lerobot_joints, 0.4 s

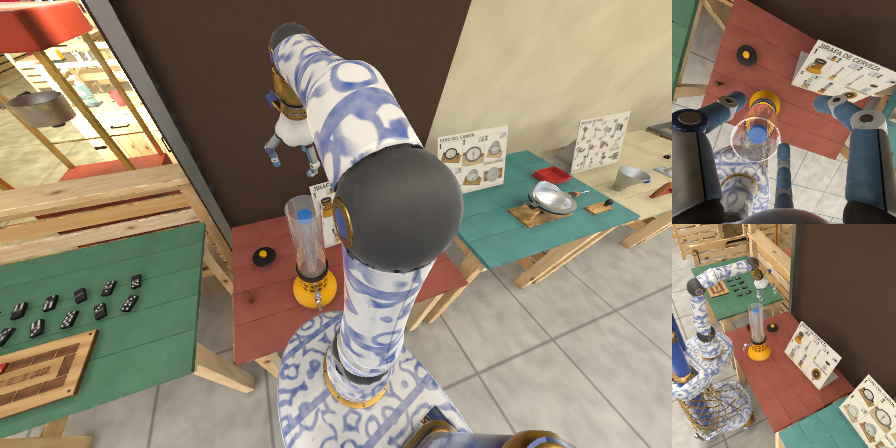R joints 1 -3 -16 92 0 71 97, 470 -124 555, 32 -9 -94, -39 -92 -5, 82, tips 0 -55 147, 40 23 147, -40 23 147. Torso joints 571. Base. Camera 4 104 873, 54 -40 -74, -60 -80 0
{"j1.pos": 0.8, "j2.pos": -2.8, "j3.pos": -15.5, "j4.pos": 91.6, "j5.pos": -0.5, "j6.pos": 71.5, "j7.pos": 97.4, "grip.pos": 58, "thumb_x.pos": 0.0, "thumb_y.pos": -55.0, "thumb_z.pos": 146.8, "index_x.pos": 39.7, "index_y.pos": 22.8, "index_z.pos": 146.7, "middle_x.pos": -40.3, "middle_y.pos": 22.9, "middle_z.pos": 146.8, "t1.pos": 570.6, "forward.pos": 0.0, "left.pos": 0.0, "turn_left.pos": 0.0}

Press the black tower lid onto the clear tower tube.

{"j1.pos": 0.8, "j2.pos": 2.3, "j3.pos": -16.4, "j4.pos": 100.6, "j5.pos": 1.5, "j6.pos": 43.7, "j7.pos": 61.2, "grip.pos": 41, "thumb_x.pos": 0.0, "thumb_y.pos": -38.2, "thumb_z.pos": 146.8, "index_x.pos": 30.3, "index_y.pos": 18.2, "index_z.pos": 146.8, "middle_x.pos": -30.8, "middle_y.pos": 18.3, "middle_z.pos": 146.9, "t1.pos": 570.6, "forward.pos": 0.0, "left.pos": 0.0, "turn_left.pos": 0.0}
